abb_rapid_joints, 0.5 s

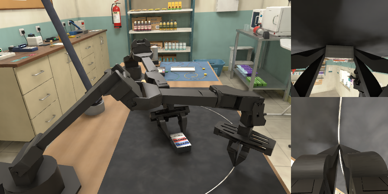R joints 19 51 48 1 84 -43, 586 -284 20, -5 1 -100, -88 47 5, 0. L joints 62 59 47 3 24 -5, 405 -177 15, 35 -68 -64, 90 44 1, 50. Camera 439 -779 450, -21 89 -42, 98 21 -4
T_ROB_R: MoveAbsJ [19.0,50.9,47.8,1.4,83.9,-43.2], vmax, fine, tool0;
T_ROB_R: g_MoveTo 0.0;
T_ROB_L: MoveAbsJ [61.6,59.2,46.6,3.1,24.2,-4.8], vmax, fine, tool0;
T_ROB_L: g_MoveTo 49.9;

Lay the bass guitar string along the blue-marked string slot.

T_ROB_R: MoveAbsJ [20.5,43.3,54.3,7.9,85.3,-31.5], vmax, fine, tool0;
T_ROB_L: g_MoveTo 39.9;
